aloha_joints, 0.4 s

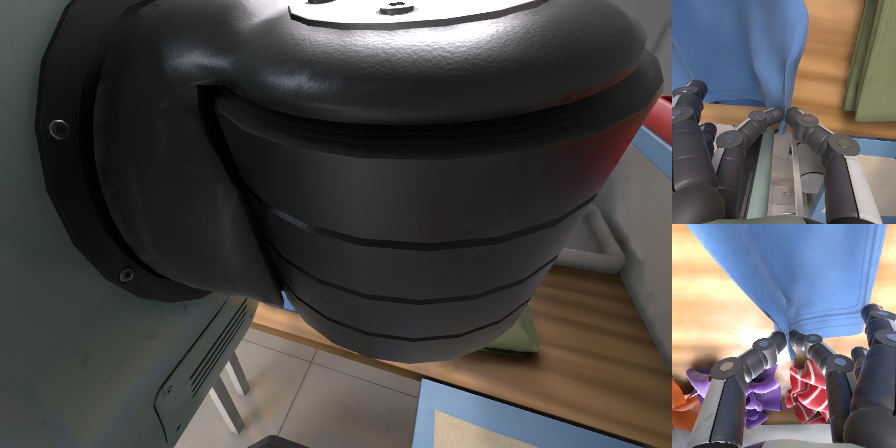R joints 100 8 -119 71 -67 17 66, 610 -61 68, 1 0 -100, 1 100 0, 0, tips 0 -6 145, 23 78 145, 0 10 149, -23 78 145. L joints 103 -15 -106 101 -69 8 -65, 337 -144 89, 1 0 -100, -2 -100 0, 0, tips 0 10 146, 23 -78 145, 0 -7 148, -23 -78 145. Torso joints 675. Base. Camera -34 -247 482, 77 27 -58, 30 -95 -5
[1.796, -0.258, -1.846, 1.764, -1.207, 0.141, -1.138, 0.00, 0.000, 0.010, 0.146, 0.023, -0.078, 0.145, 0.000, -0.007, 0.148, -0.023, -0.078, 0.145, 1.739, 0.136, -2.072, 1.246, -1.163, 0.291, 1.146, 0.00, 0.000, -0.006, 0.145, 0.023, 0.078, 0.145, 0.000, 0.010, 0.149, -0.023, 0.078, 0.145, 0.675, 0.000, 0.000, 0.000]

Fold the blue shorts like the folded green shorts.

[1.917, -0.155, -1.806, 1.916, -1.191, 0.219, -1.084, 0.00, 0.000, -0.023, 0.125, 0.023, -0.078, 0.145, 0.000, 0.038, 0.112, -0.023, -0.078, 0.145, 1.770, 0.099, -2.047, 1.229, -1.200, 0.321, 1.160, 0.00, 0.000, 0.024, 0.125, 0.023, 0.078, 0.145, 0.000, -0.037, 0.112, -0.023, 0.078, 0.146, 0.677, 0.000, 0.000, 0.000]
